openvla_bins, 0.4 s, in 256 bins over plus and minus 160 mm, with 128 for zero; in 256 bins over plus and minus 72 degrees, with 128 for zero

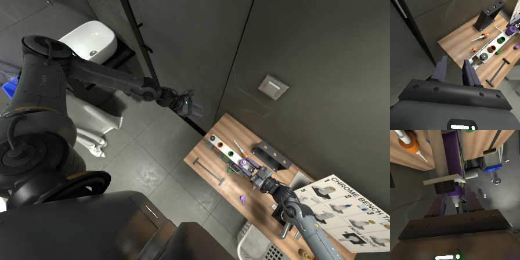R 253 171 750, -60 -53 60, -76 62 -21, 46. L 22 -96 772, 74 23 63, -2 95 -32, 38. Base. Camera 1814, 0 -32 -95

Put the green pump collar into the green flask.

147 144 96 119 136 152 140 128 128 128 128 128 128 104 128 128 128
